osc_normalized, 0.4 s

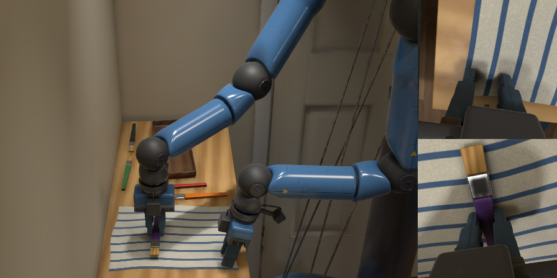R 568 24 26, 0 0 -100, 97 -22 0, 19. L 419 147 16, 24 -5 -97, -23 -97 0, 30. Base. Camera 726 1161 978, -21 -83 -52, -97 24 1

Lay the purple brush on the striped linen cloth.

[0.003, 0.001, -0.037, -0.002, 0.003, 0.001, 0.29, 0.000, 0.000, 0.000, 0.000, 0.000, 0.000, 0.35, 0.000, 0.000, 0.000]
